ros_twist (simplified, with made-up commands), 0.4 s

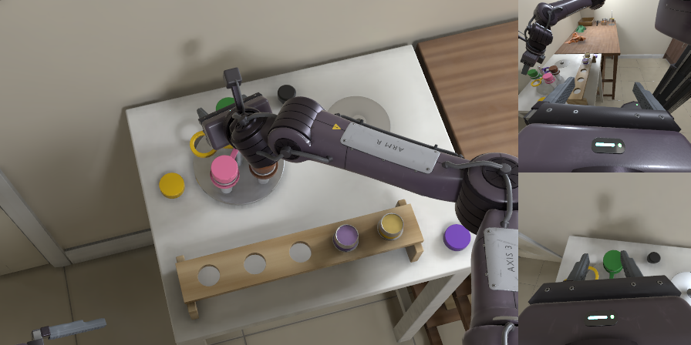R 713 -257 143, 71 -10 -69, -13 -99 0, 58. L 402 121 287, -27 -91 -32, -94 32 -12, 110. Base. Camera 150 45 1323, 33 -22 -92, -57 -82 0

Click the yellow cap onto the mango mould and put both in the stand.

right_twist: {linear: {x: -0.040, y: 0.216, z: 0.013}, angular: {x: 0.00, y: -0.01, z: -0.46}}
right_gripper: {position: 0.064}
left_twist: {linear: {x: 0.000, y: 0.002, z: 0.000}, angular: {x: 0.00, y: 0.00, z: 0.00}}
left_gripper: {position: 0.110}
cmd_vel: {linear: {x: 0.000, y: 0.000}, angular: {z: 0.000}}
